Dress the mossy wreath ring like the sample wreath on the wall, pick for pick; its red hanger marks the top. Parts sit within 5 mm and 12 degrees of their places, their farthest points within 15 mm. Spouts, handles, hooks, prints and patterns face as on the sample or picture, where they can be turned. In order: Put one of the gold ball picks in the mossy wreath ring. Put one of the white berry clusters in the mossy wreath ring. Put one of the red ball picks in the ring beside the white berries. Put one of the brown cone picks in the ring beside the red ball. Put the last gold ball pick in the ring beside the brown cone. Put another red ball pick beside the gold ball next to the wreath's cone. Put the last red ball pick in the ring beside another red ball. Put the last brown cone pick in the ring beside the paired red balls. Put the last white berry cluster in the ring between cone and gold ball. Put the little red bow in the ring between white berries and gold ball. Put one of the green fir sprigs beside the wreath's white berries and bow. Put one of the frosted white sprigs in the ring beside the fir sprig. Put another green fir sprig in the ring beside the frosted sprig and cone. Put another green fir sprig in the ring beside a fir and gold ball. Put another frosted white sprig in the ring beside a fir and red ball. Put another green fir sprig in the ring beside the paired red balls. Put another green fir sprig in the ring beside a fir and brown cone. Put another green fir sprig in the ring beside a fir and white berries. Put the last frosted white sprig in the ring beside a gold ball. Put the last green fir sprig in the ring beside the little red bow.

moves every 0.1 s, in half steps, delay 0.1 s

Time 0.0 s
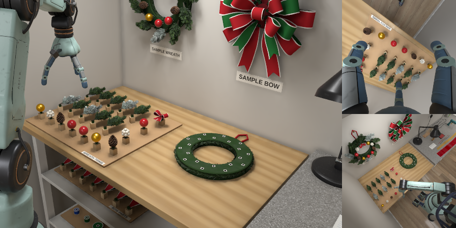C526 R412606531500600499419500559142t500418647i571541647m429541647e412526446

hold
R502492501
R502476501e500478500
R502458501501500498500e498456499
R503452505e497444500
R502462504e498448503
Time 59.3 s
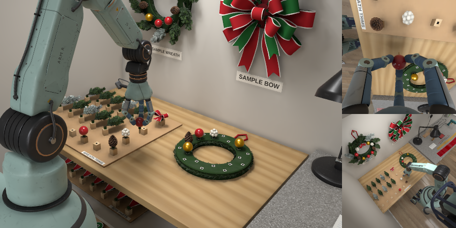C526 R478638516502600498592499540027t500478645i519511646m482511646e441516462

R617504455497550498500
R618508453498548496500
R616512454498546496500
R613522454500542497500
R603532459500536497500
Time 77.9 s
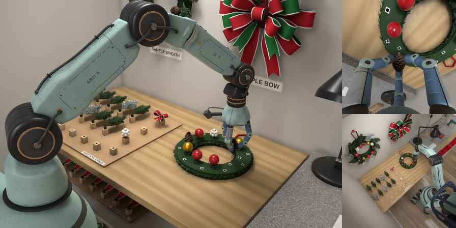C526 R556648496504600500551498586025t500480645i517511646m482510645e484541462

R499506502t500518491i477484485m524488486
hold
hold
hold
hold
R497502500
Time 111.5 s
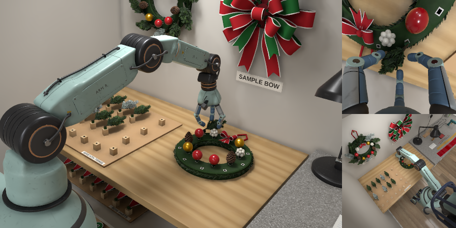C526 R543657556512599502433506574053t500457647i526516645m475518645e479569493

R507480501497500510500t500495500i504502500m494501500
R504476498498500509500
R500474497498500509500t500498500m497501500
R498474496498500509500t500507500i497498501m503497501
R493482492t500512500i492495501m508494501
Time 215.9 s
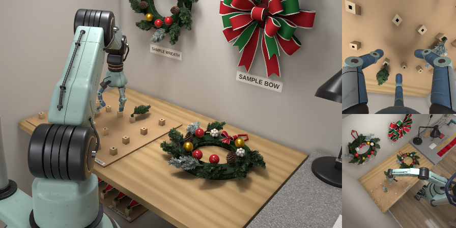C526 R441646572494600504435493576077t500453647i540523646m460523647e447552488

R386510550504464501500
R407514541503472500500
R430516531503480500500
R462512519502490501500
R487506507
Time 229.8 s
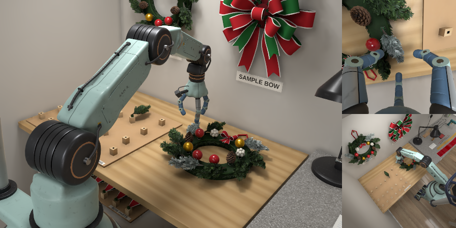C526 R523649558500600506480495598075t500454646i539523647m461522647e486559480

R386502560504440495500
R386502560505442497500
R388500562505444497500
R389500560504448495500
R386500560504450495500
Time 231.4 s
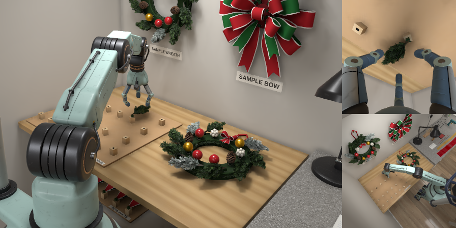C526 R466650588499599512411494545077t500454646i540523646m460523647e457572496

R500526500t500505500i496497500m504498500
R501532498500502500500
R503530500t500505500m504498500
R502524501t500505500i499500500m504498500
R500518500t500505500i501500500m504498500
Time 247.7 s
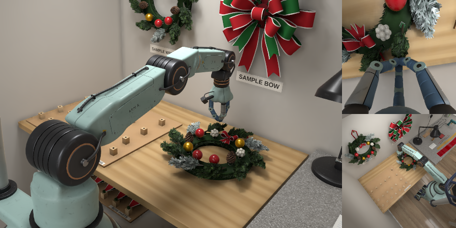C526 R552652558506599508484493598000t500494646i505503646m495503647e498581482

Rt500509494i486490489m514491489
Rt500503497i494495495m506495495
Rt500501498i497498497m503497497
R498490499i497499498m503498498
R500468497t500502499
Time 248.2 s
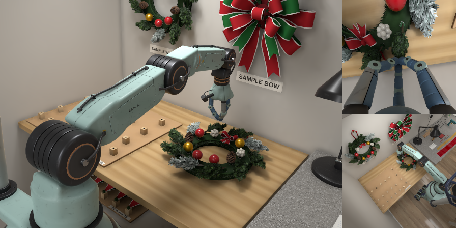C526 R552651558506599508484493598000t500491646i506502646m493502646e498581482

R497438490t500497501i501501500m499500500
R495410481t500475507i525515508m475514508
R489394469499500502500t500438505i555532505m445531505
R483388454495500503500t500432499i562536499m438536499
R480390441493500505500i547527493m453528493
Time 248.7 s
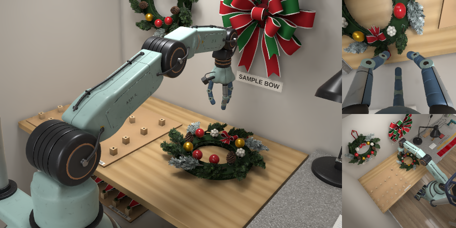C526 R550629552505600508484493599074t500452654i538521655m462520655e496567478

R481398431493500505500t500477493
R478404424492500504500i509505496m492506496
R474408416492500504500
R473412412493500505500i500501499
R473420412t500501500
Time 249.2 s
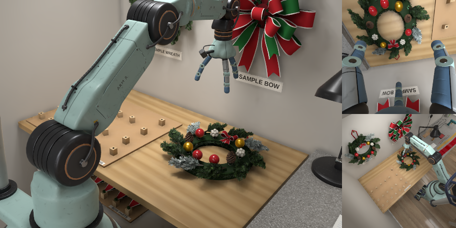C526 R544602532502600502484498599142t500417646i572541647m428541647e489541464

R474430416496500502500
R478446431496500502500m501500500
R486464453i499500500
R495484478
R499494492
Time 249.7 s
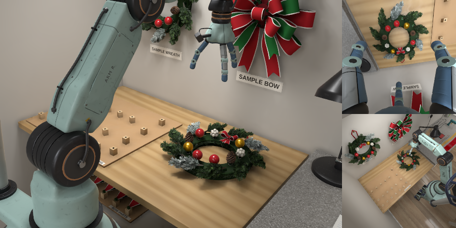C526 R538587514501600501484500599142t500418646i571541646m429541647e480525449

hold
hold
hold
hold
hold
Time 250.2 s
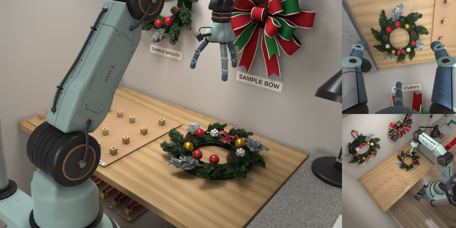C526 R538586513500600500484500599142t500418646i570541647m429541647e480524448

hold
hold
hold
hold
hold
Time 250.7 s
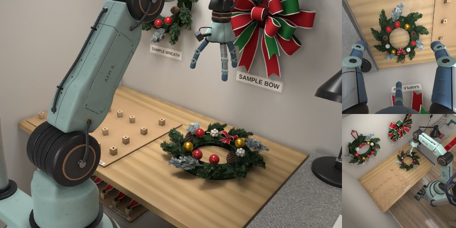C526 R538586513500600500484500599142t500418646i570541647m429541647e480524448

done
